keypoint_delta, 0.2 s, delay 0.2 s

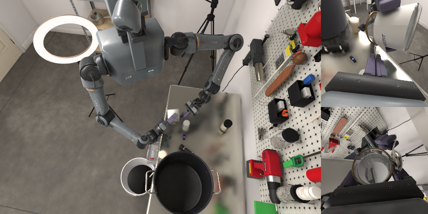R 83 1057 524, 73 -33 59, 1 88 48, 80. L 138 1111 533, -66 63 -40, -52 0 86, 6. Base. Camera 1251, -1 87 48, 100 1 0

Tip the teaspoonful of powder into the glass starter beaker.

R499485506499540545501541488 L510501497504500494497500505 B500500500
